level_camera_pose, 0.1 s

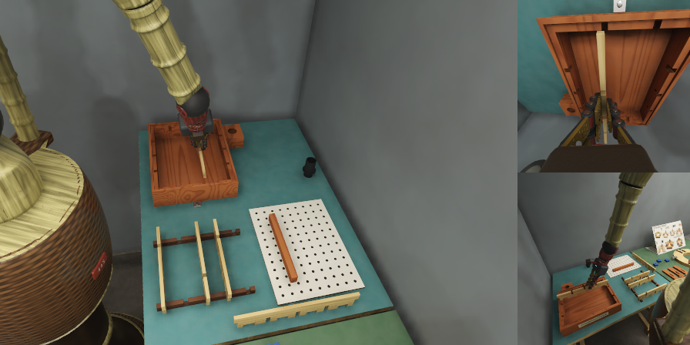R -132 753 931, -3 87 49, -97 10 -23, 8. Base. Camera 1743, 5 68 73, 100 -8 0
R467688483497587549403510477008 B500500500

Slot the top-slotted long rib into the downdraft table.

R467690483497587550403510477000
